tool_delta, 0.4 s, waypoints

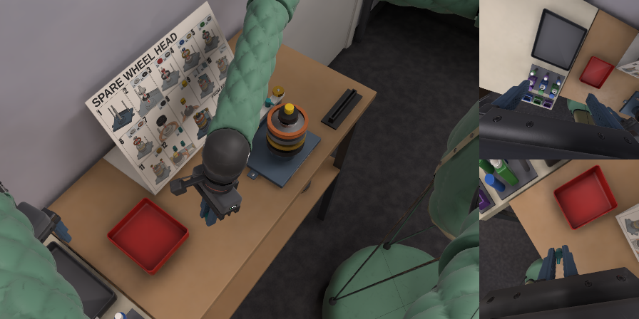R -77 899 426, -21 96 -15, -58 0 81, 14. L -332 718 252, 0 100 0, 47 0 88, 110. Camera 1903, -1 84 54, 100 1 0

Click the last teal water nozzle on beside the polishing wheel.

R392576448489499543487 L500500500500500500500
